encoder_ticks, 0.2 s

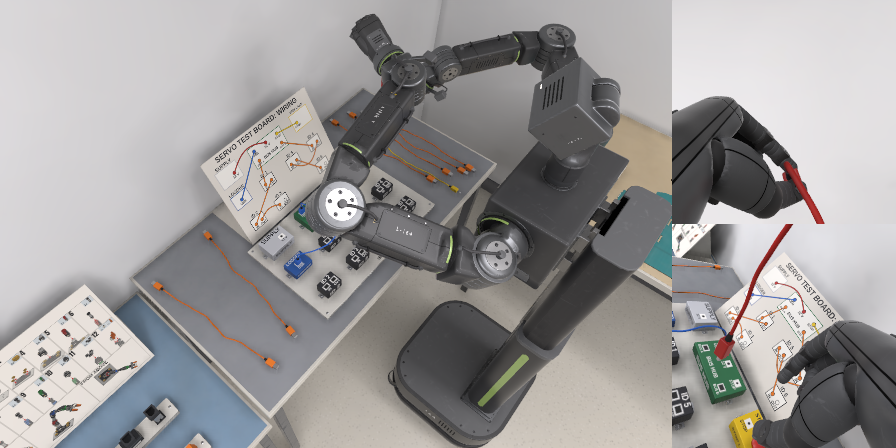R joints 93 54 -91 114 84 -46 28, 511 -99 1104, -4 22 -97, 78 61 11, 22, tips 13 15 104, 13 63 106, 5 37 62, -9 34 55, -18 33 50. L joints 114 35 -81 115 28 -64 94, 553 -4 1422, 74 -42 -52, -57 0 -82, 2, tips 13 -28 104, 13 -47 105, 5 -38 53, -9 -36 47, -18 -35 43. Torso joints 789. Base. Camera -21 725 2067, 37 -40 -84, -75 -66 -2
3107,2666,1013,3341,3006,1519,2362,22,13,15,104,13,63,106,5,37,62,-9,34,55,-18,33,50,3346,2443,1123,3354,2366,1318,3118,2,13,-28,104,13,-47,105,5,-38,53,-9,-36,47,-18,-35,43,789,0,0,2048

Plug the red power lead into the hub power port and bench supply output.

3106,2660,995,3328,2963,1528,2522,22,13,15,104,13,63,106,5,37,62,-9,34,54,-17,33,50,3347,2443,1123,3354,2367,1318,3118,0,16,-48,96,17,-29,97,5,-38,53,-9,-35,47,-18,-35,42,789,0,0,2048
